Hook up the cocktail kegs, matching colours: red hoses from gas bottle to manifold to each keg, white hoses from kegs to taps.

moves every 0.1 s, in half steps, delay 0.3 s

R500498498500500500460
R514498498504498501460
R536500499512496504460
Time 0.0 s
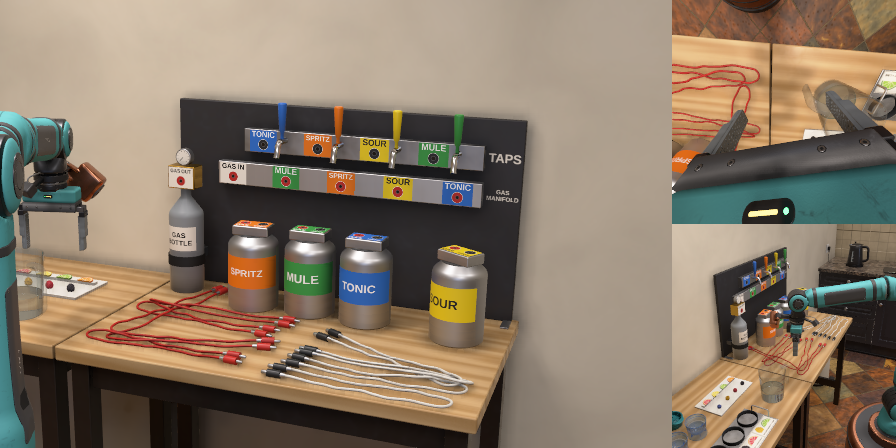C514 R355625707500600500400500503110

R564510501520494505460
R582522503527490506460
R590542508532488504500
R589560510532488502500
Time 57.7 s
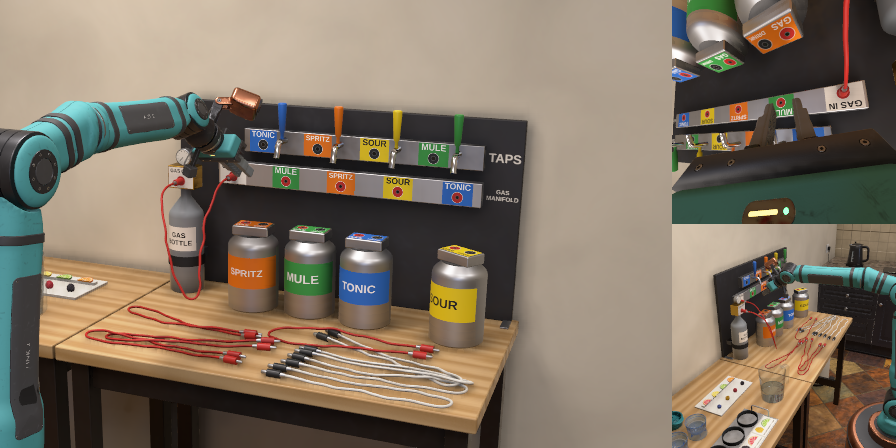C514 R453592755550563559419511558025

R607538428500542502500
R607540430500542502500
R607542430500540502500
R604542432502540502500
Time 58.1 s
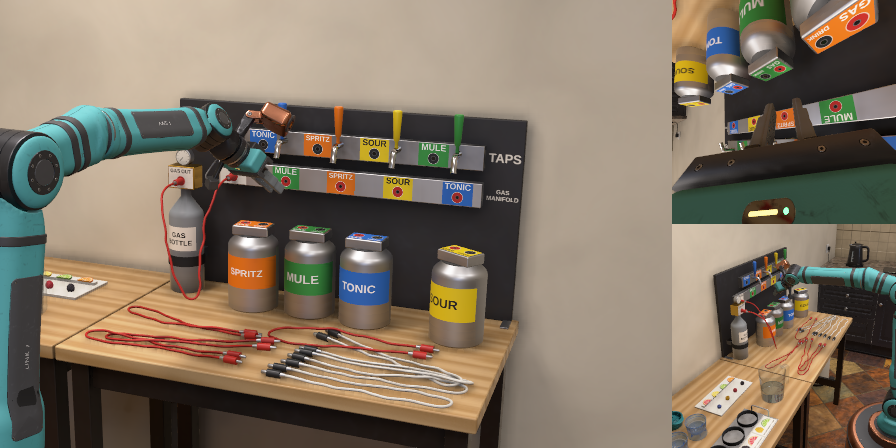C514 R473598742561565545435508576025

R604544432502540502500
R604544432502542500500
R604546432500542500500
R602548433500540500500
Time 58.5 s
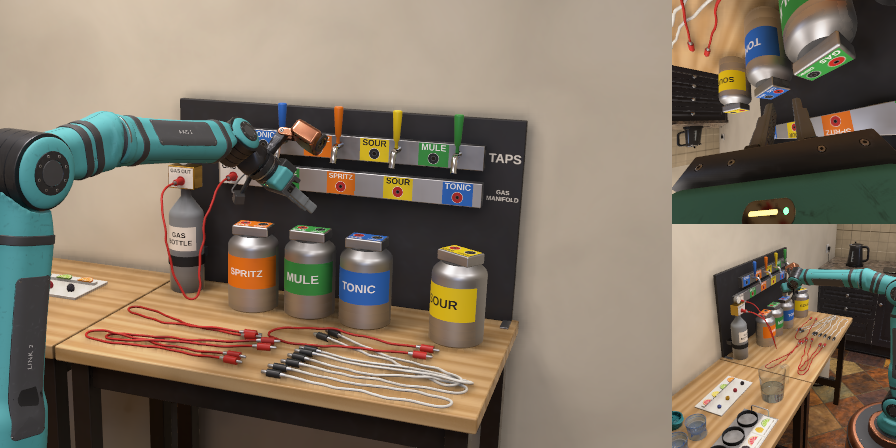C514 R492606730569566529456506590025

R602550433502540500500
R600552433502540498500
R600554435502540498500
R598558437500540498500
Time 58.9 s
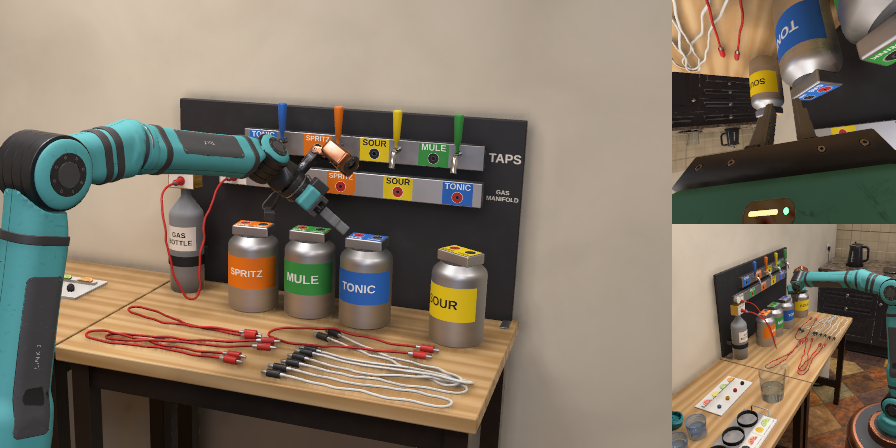C514 R511614717574567512480505598025

R595560439502540498500
R593566440502540498500
R589570444503538496500
R584578447501536496500
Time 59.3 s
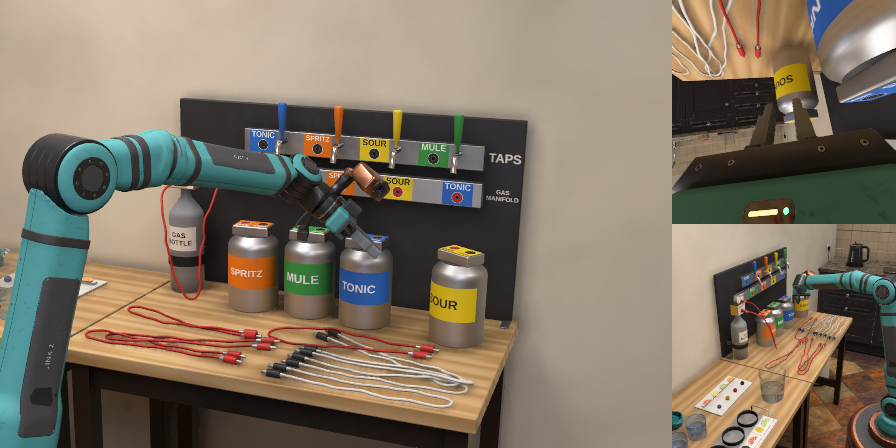C514 R529624706574567495504503600025

R573584458501530496500
R555588469501524496500
R535584483500516498500
R513574492
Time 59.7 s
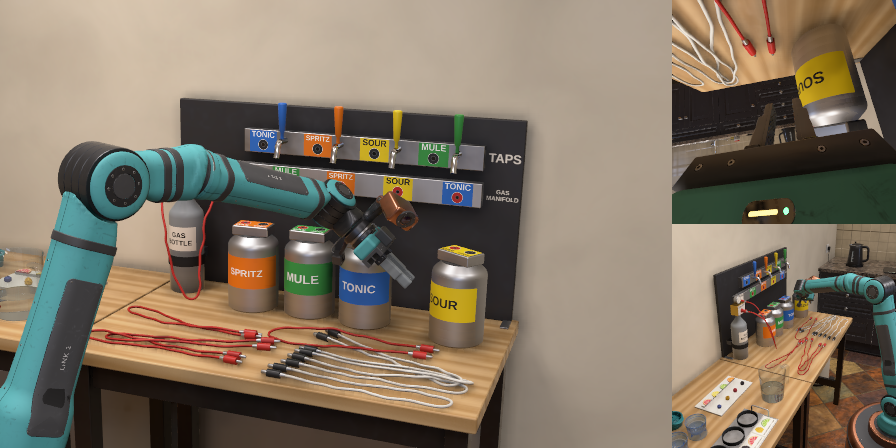C514 R545637696572566478528501596025

R503554496
R496530497
hold
hold
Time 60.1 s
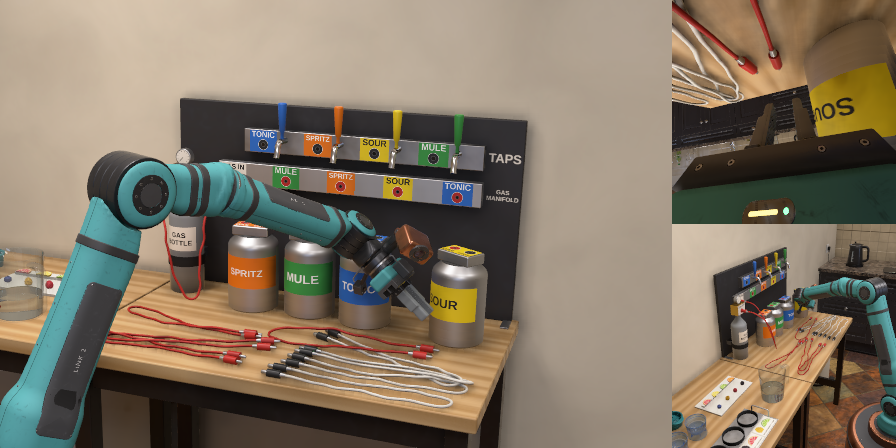C514 R553653692570565470539500592025

hold
hold
hold
R498496500
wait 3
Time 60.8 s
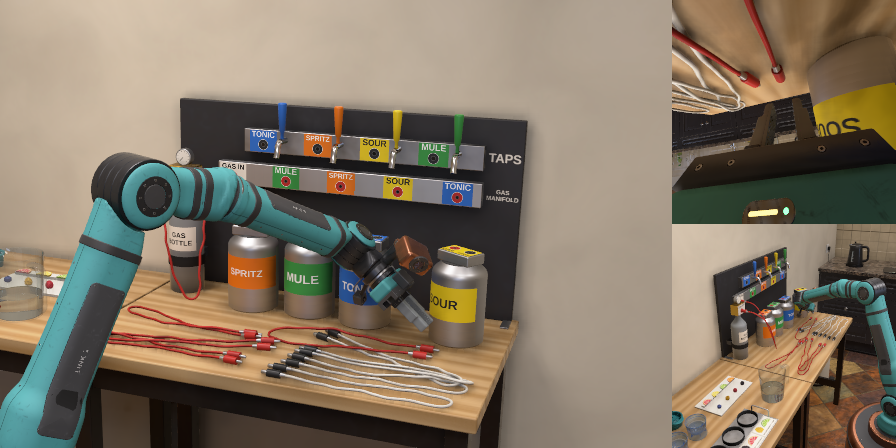C514 R553658691570565470539500592025

R500514498502500502500
R500530498
R500544498502500502500
R498544498502500502500
R498538498
R498530498
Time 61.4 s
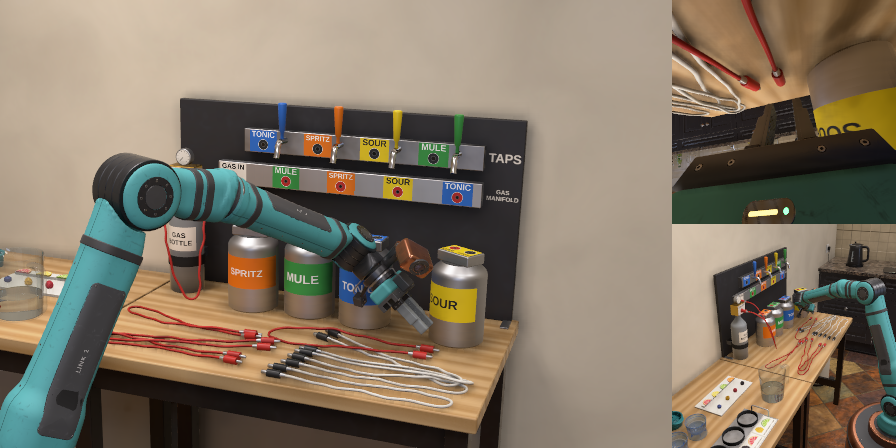C514 R553660691569566470539500592025

R498518500
R498510500
hold
hold
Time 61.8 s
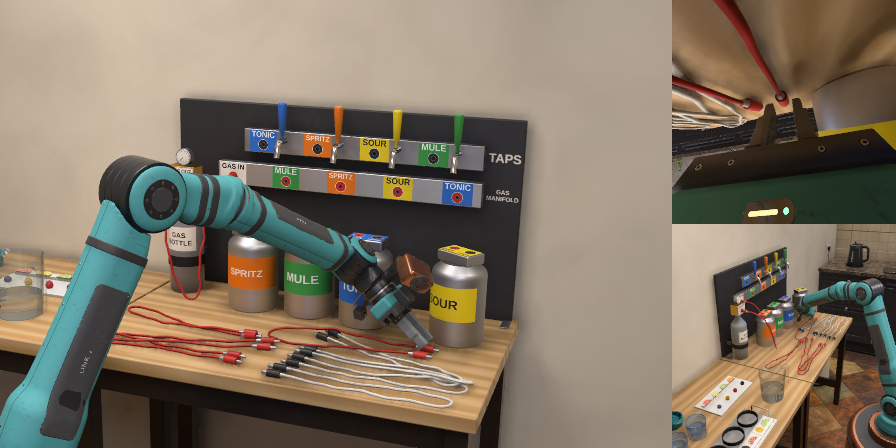C514 R554668691569567471539500592025

hold
R498496498500500500476
hold
hold
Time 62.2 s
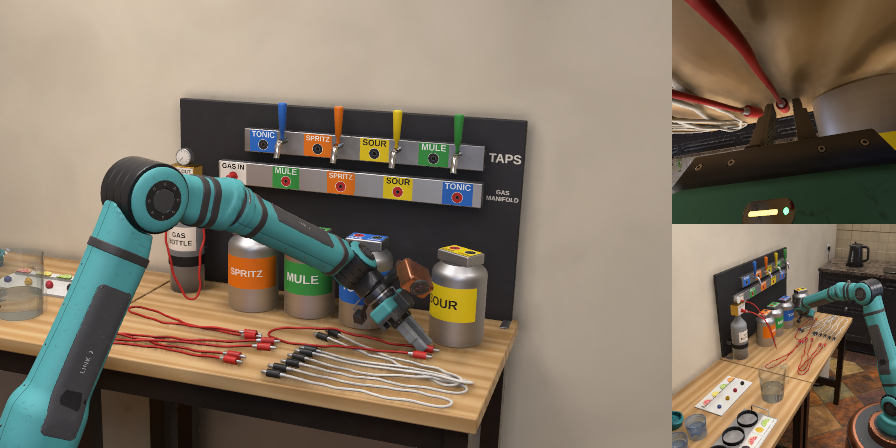C514 R554670692569567471539500592025

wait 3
R498472498
R496444499500498500500
R484414498498488500500
R470402498496478499500
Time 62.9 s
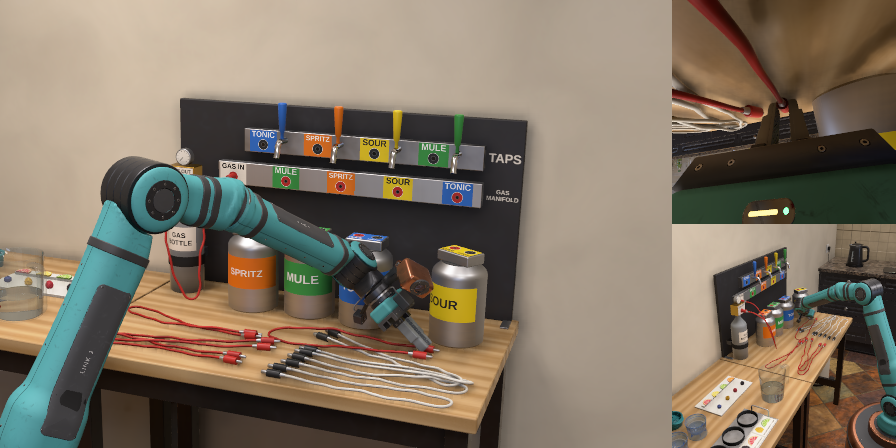C514 R554669691568567471539500592015

R453396502494468501500
R444400508490462501500
R439408518488460500500
R436416521488458498500
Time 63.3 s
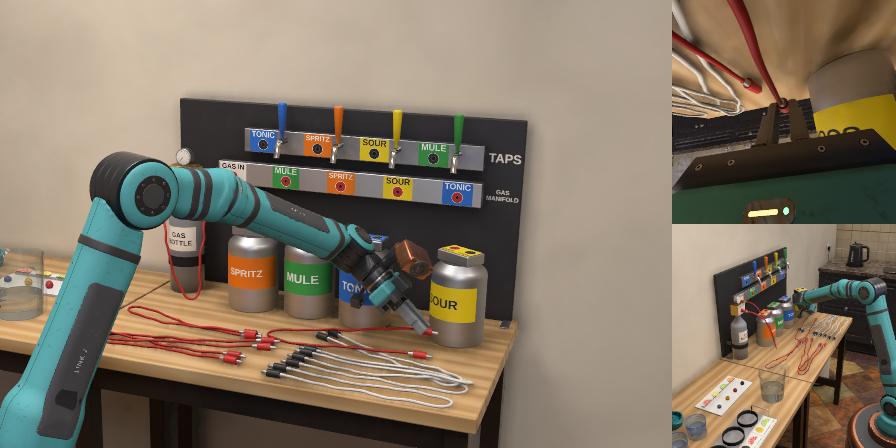C514 R551658691570566474533502594015

R434420525488458498500
R434422527488458498500
R434426527488458498500
R435432529488458498500
